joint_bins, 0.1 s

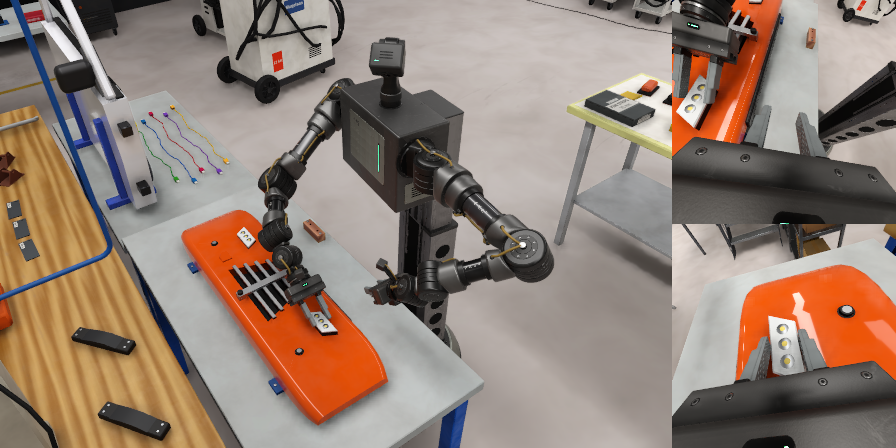R joints 58 -10 -81 64 -40 -1 -133, 449 289 95, -10 83 -55, 99 12 1, 39. L joints 87 95 -118 133 -32 22 -139, 282 313 167, 10 -80 -59, -99 -13 0, 36. Torso joints 813. Base. Camera 851 1315 1344, -32 -71 -63, -89 45 -4

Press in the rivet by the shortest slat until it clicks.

128 127 128 126 129 129 127 0 128 128 128 128 128 128 128 83 128 128 128 128
